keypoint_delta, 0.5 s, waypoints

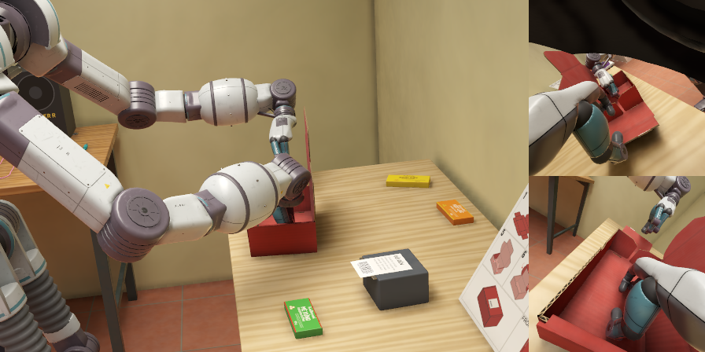R -14 824 1738, 1 100 2, 2 -2 100, 23, tips 24 28 131, 25 88 133, 8 54 83. L -12 740 2017, 0 96 -27, 1 27 96, 23, tips 24 -29 132, 25 -90 135, 9 -54 93. Base. Camera 823, -3 35 94, 100 8 0

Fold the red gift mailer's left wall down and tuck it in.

R499514498499500493499500502t500499501i500499501m500500504 L501524519497501519497505508t500502501i500501500m500500500
